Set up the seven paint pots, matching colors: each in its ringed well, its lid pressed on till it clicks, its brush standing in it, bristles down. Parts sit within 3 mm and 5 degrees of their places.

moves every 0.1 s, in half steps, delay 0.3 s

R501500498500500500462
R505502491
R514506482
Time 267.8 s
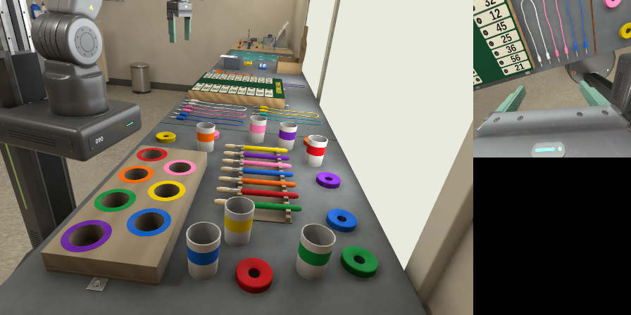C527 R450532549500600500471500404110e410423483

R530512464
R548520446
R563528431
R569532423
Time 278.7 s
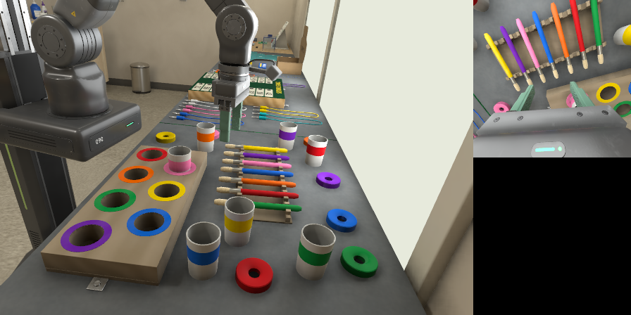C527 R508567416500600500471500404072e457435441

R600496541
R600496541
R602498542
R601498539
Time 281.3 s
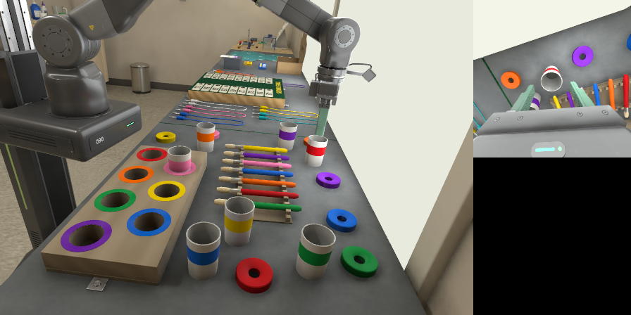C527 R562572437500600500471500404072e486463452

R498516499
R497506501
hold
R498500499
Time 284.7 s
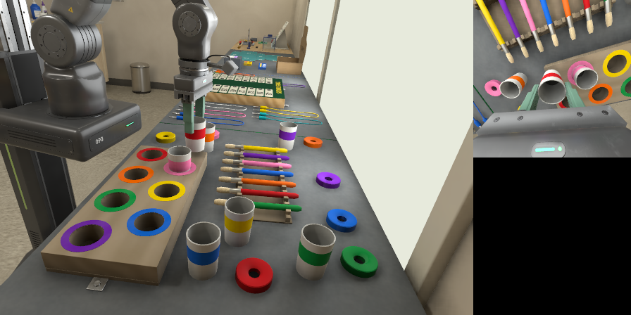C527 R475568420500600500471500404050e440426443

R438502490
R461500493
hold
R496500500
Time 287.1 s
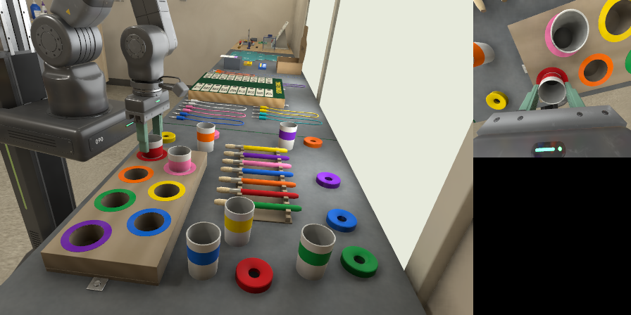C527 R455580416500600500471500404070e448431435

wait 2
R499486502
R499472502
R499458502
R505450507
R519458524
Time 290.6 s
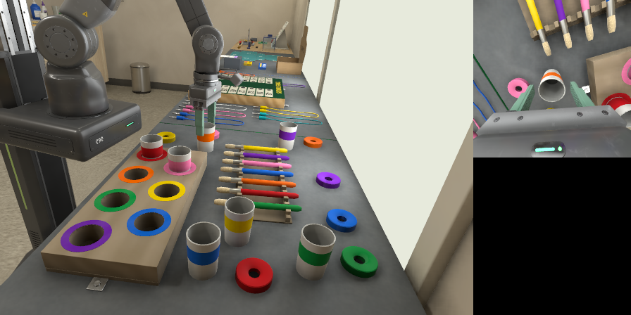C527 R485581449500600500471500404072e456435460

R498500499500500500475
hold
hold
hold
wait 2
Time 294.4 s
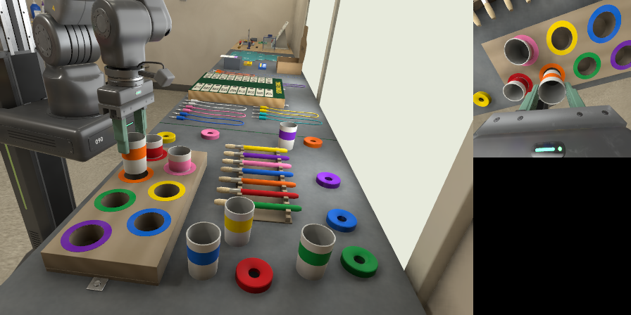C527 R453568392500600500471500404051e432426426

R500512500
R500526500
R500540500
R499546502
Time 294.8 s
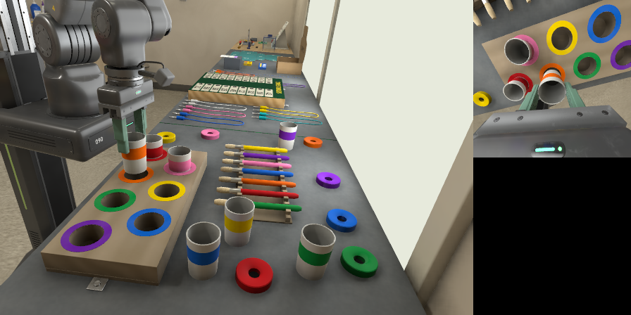C527 R452569392500600500471500404051e433426425

R499536502
R499522502500500500521
R500510500
R500504500
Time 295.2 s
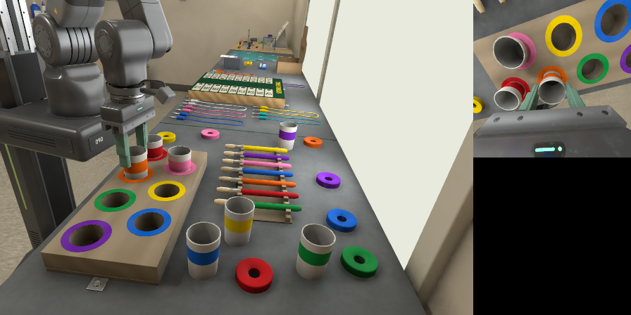C527 R453578392500600500471500404051e442431419

hold
hold
hold
hold
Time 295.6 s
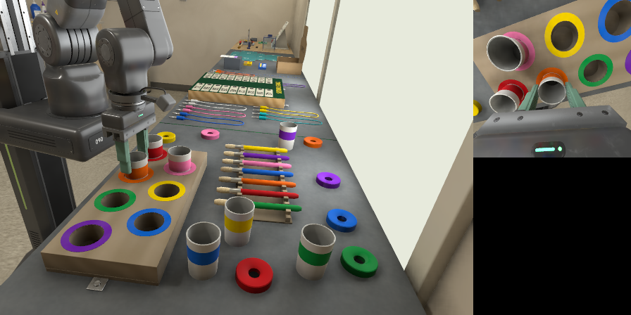C527 R453579392500600500471500404072e443432418

hold
R499486502
R499472502
R500458504
R505452507
R524460519
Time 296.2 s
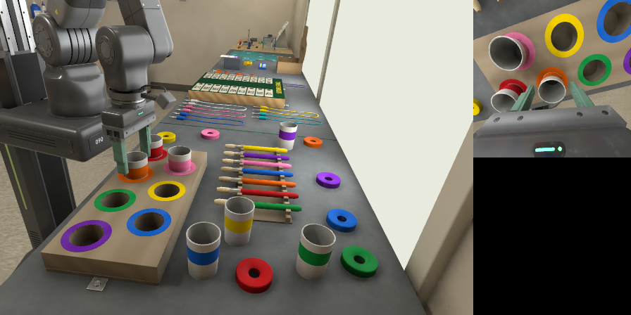C527 R453577392500600500471500404072e441431420

R545476535
R566486550
R581490560
R586494565
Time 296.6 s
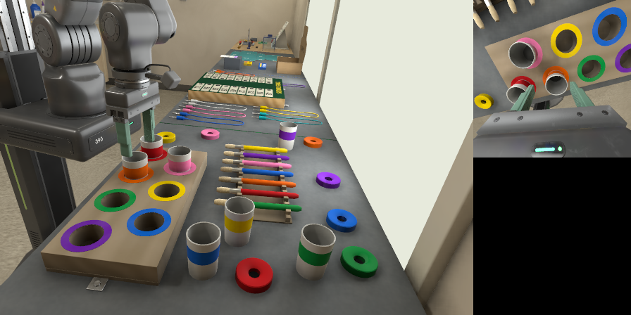C527 R458569396500600500471500404072e435426428

R588496566
R588498566
R588500566
R588500566
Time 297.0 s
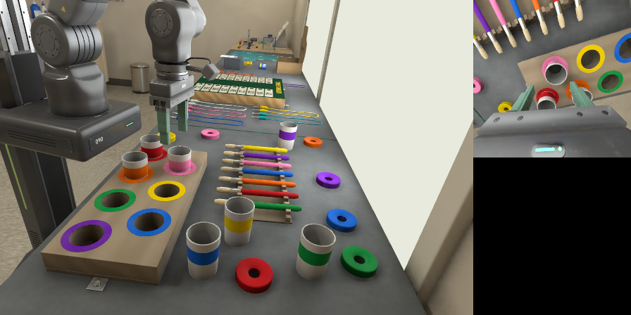C527 R476567409500600500471500404072e441427437

R588500566
R588498566
R587498568
R586498565
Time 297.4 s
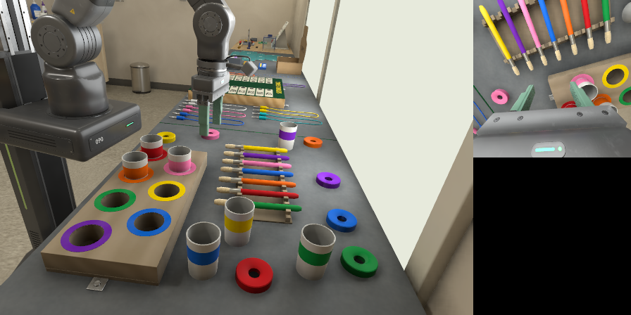C527 R495567423500600500471500404072e450431445

R586498565
R586498565
R586498565
R586498565
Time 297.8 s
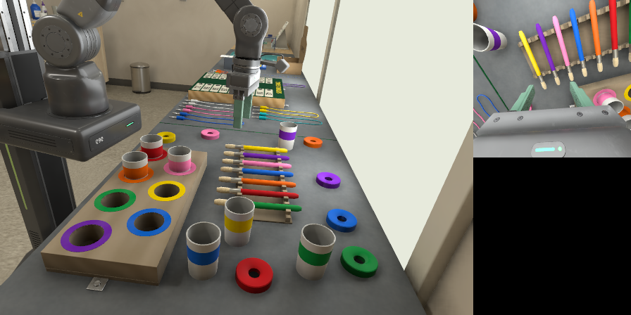C527 R514567438499600500471500404072e458436452

R586498565
R580498559
R570498552
R550496537
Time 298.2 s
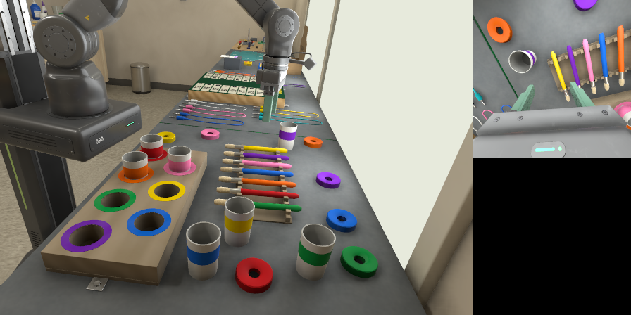C527 R534567452499600500471500404072e468443460

R531498523
R513498509
hold
hold
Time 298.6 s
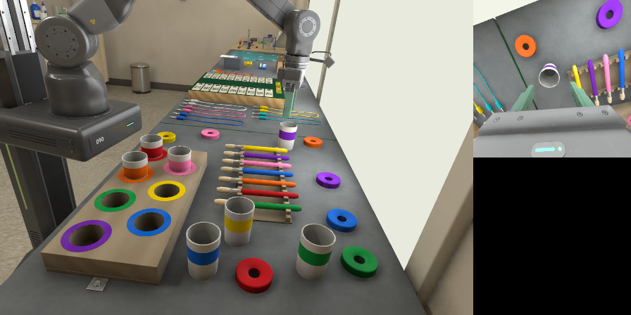C527 R545567461499600500471500404072e474449464

hold
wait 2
R496496495
hold
hold
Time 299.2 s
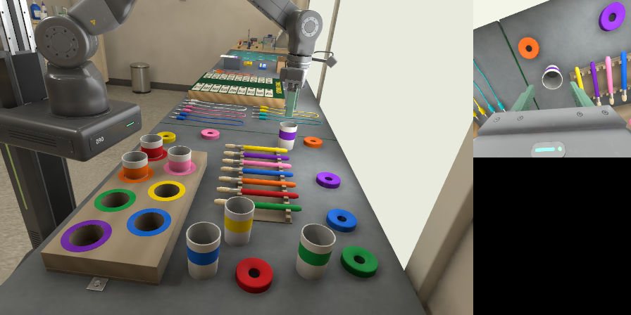C527 R546567461500600500471500404072e474450464

hold
R497508501
R497520501
R498536499
R498550499
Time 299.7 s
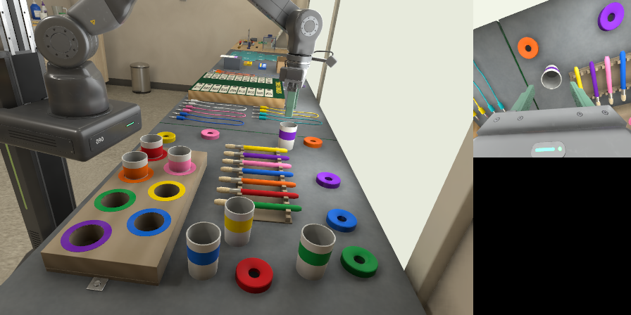C527 R546566461500600500471500404072e474450464

R498550499
R497540501
R498526499
R498518499
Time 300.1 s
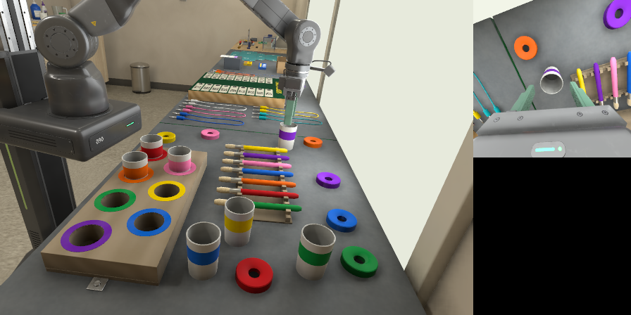C527 R546576461500600500471500404072e478454465

hold
hold
R496498498500500500476
hold
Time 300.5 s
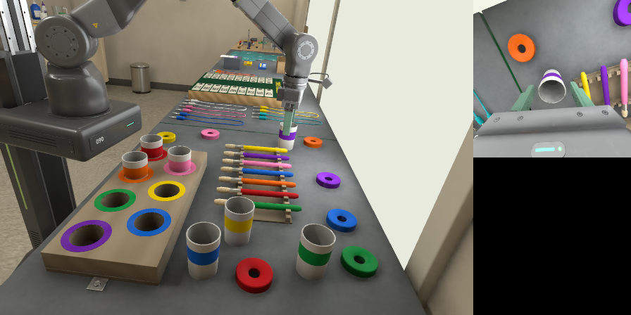C527 R546581461500600500471500404072e480457466

hold
R498498499
hold
hold
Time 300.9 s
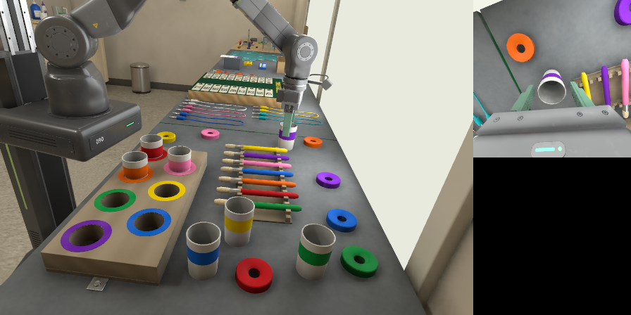C527 R546581461500600500471500404057e480457466

hold
R498498499501500498497
R498498499501500498497
R498498499500500500497
R498498499500500500497
R498496499500500500497
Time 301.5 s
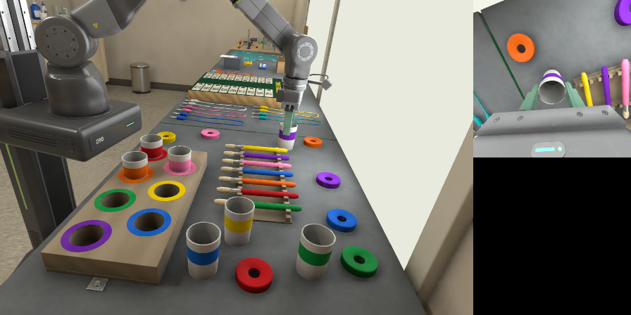C527 R546581461500600500471500404050e480457465

R496486498500500500497
R495474497500500500497
R489456487500500500497
R478444473500500500497
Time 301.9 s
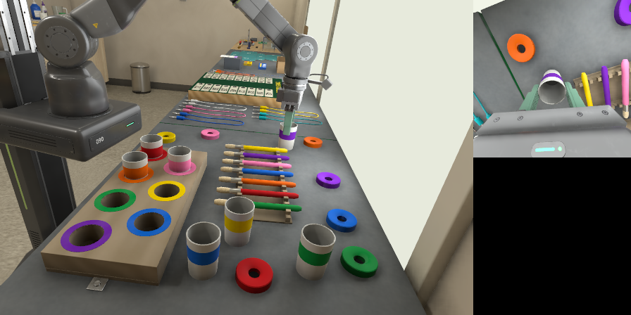C527 R546580461500600500471500404050e480456465

R460446452
R444460435
R434474423
R431486419
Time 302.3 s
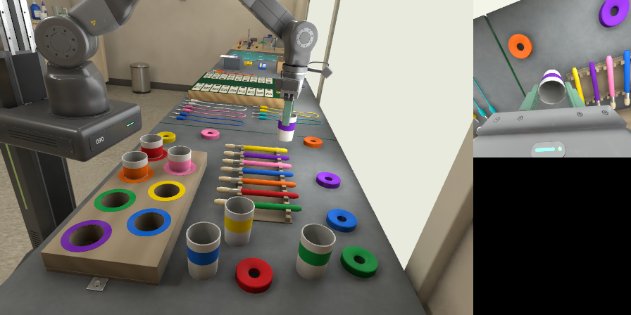C527 R541570456500600500471500404050e473448462

R431494419500500500497
R430498418500500500497
R430498418498500499497
R431498417
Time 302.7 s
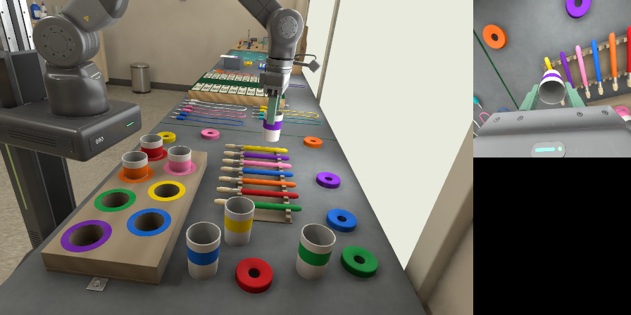C527 R527567439500600501471501404050e465440452

R431500417499500502500
R430500418
R431500419
R431500419
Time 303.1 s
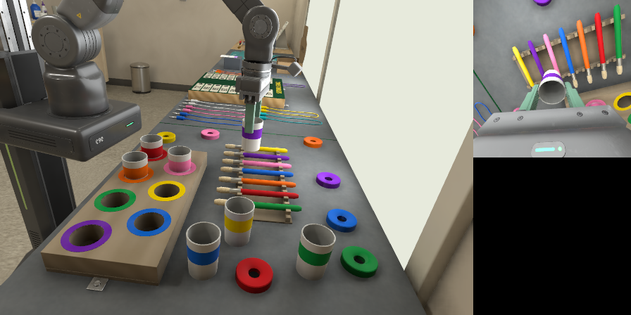C527 R512567420500600501471501404050e458436443

R431500419
R431500421
R431500421
R431500419
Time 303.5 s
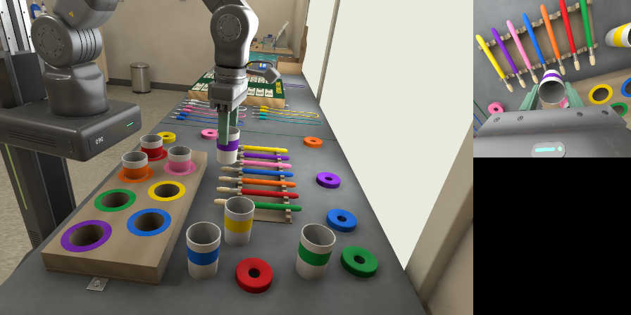C527 R498567403500600501471501404050e452433433

R431498419
R430498418
R430500418
R431500419
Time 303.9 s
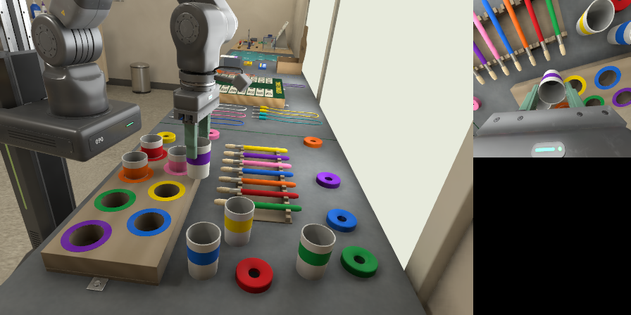C527 R483567385500600501471501404050e446433423

R432500422498500499497
R431500421498500499497
R431500419
R433500420
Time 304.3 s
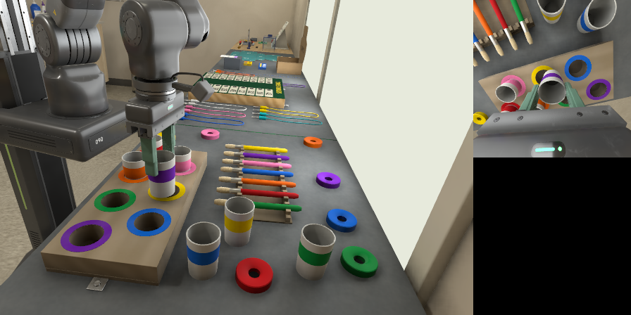C527 R468568367501600501471501404050e440433413

R439500427
R445498437499500502500
R460498455499500502497
R475498474
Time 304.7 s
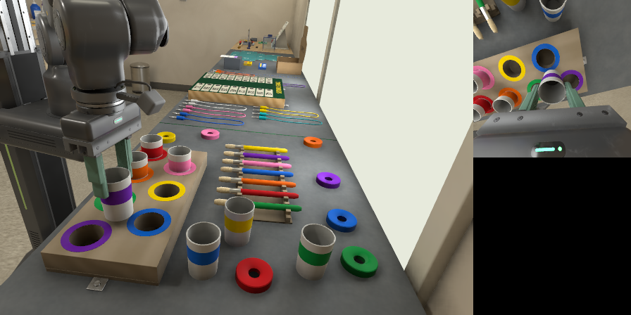C527 R454568350501600501471501404050e434435402

R488498489497500501497
R496498498
R501500503500500500500
hold
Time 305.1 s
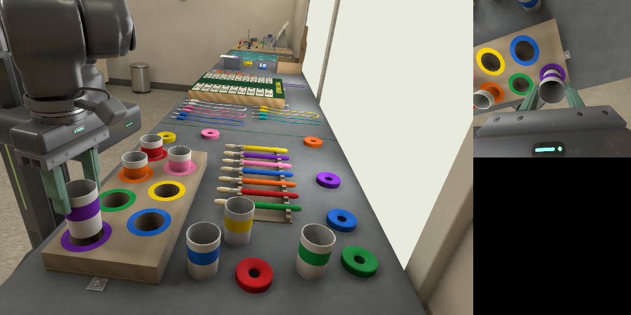C527 R448568343500600500471500404050e431437398

R499500502
R499510502
R501524503
R501540503
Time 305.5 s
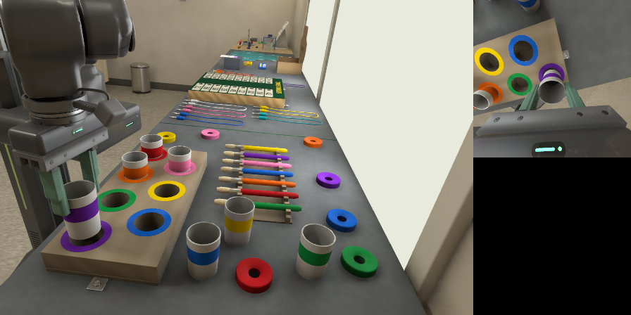C527 R448568343500600500471500404050e431437398

R501546503
R499536502
R499522502500500500522
R499510502
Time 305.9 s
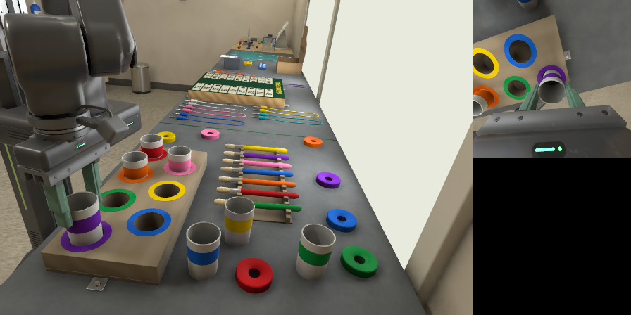C527 R448576343500600500471500404050e434441393

hold
hold
hold
hold
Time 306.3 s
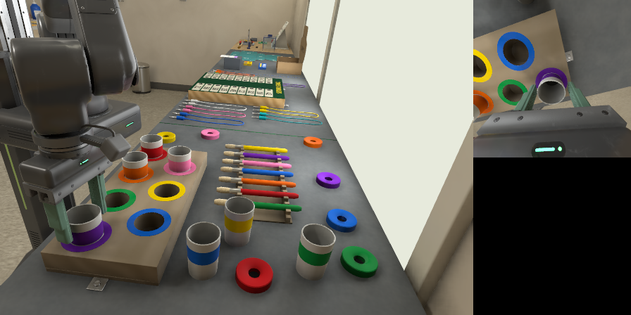C527 R448579342500600500471500404072e436443391

hold
hold
R499500506
hold
R500498504
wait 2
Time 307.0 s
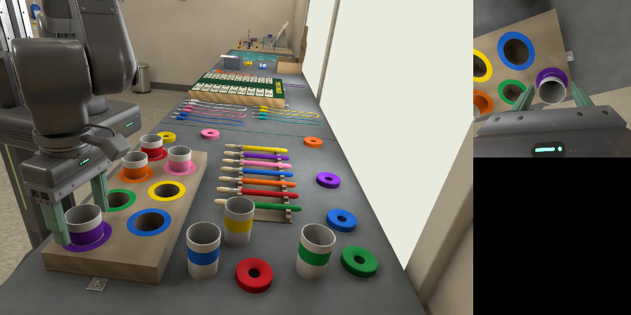C527 R448580343500600500471500404072e436443392

R499488502
R499476502
R499460502
R504452502
R520458501
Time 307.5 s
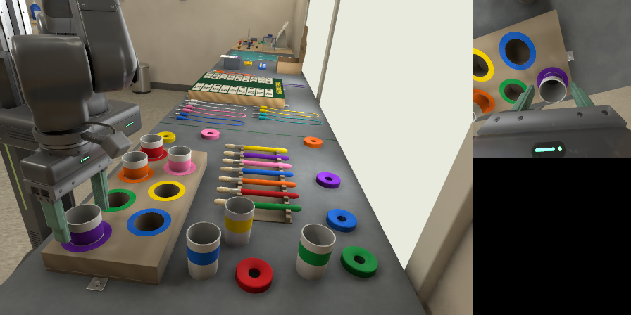C527 R448577343500600500471500404072e435441393

R539472498
R565482493
R582488493
R591492493
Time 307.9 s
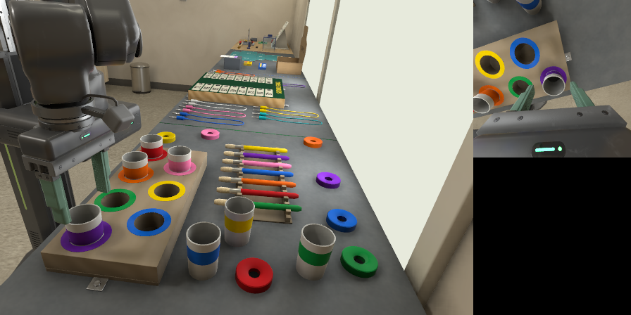C527 R452569343500600500471500404072e434438398

R596494493
R597496492
R597496492
R587496493
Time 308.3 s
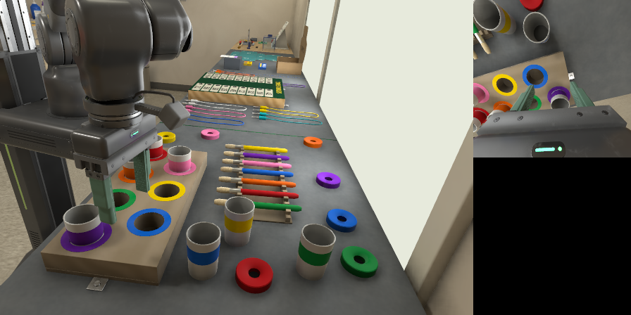C527 R472567341500600500471500404072e443442398

R574496496
R551496497
R530496498
R512498499
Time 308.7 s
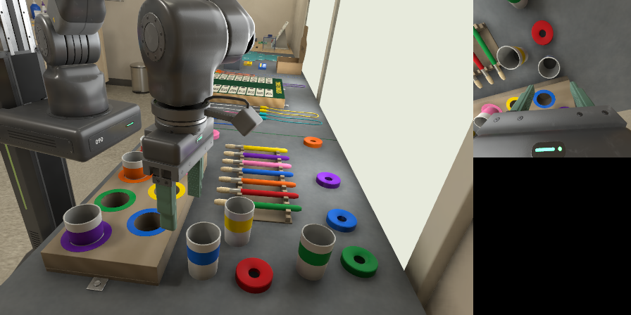C527 R491567339499600501471500404072e452448398

R504498502
hold
hold
R499508502
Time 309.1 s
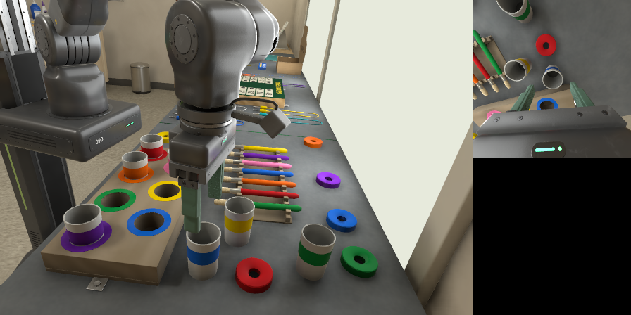C527 R495566338500600501471500404072e454449398

R497520501
R497536501
R497548501
R499548502
R498540504
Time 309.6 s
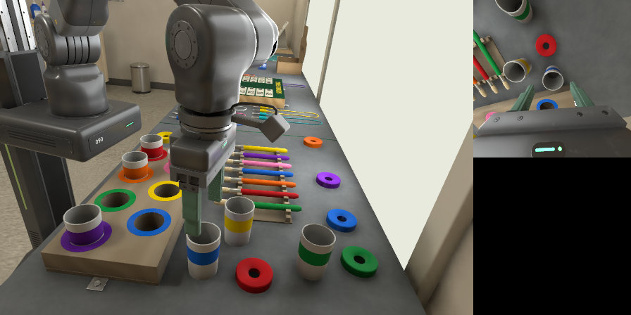C527 R495570338500600500471500404072e456451397

R498528504
R498518504
R499508502
hold
